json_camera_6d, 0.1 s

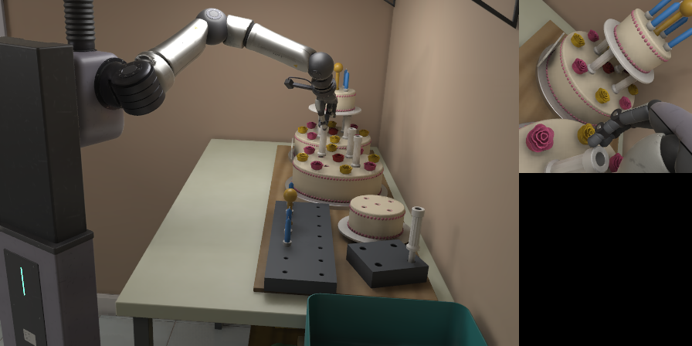R 177 -134 1512, -4 95 32, 41 -28 87, 20, tips 1 23 102, 22 51 103, 11 62 105, -8 35 47. Base. Camera 547, 3 -95 -32
{"arm": {"position": [0.177, -0.134, 1.512], "rotation": [-0.909, -0.163, 0.383, 0.415, -0.277, 0.867], "gripper": 0.020, "thumb": [0.001, 0.023, 0.102], "index": [0.022, 0.051, 0.103], "middle": [0.011, 0.062, 0.105], "ring": [-0.008, 0.035, 0.047]}, "base": [0.000, 0.000, 0.000]}

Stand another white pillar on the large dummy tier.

{"arm": {"position": [0.178, -0.145, 1.508], "rotation": [-0.909, -0.163, 0.383, 0.415, -0.278, 0.866], "gripper": 0.015, "thumb": [0.013, 0.028, 0.104], "index": [0.020, 0.056, 0.105], "middle": [0.005, 0.057, 0.105], "ring": [-0.008, 0.034, 0.056]}, "base": [0.000, 0.000, 0.000]}
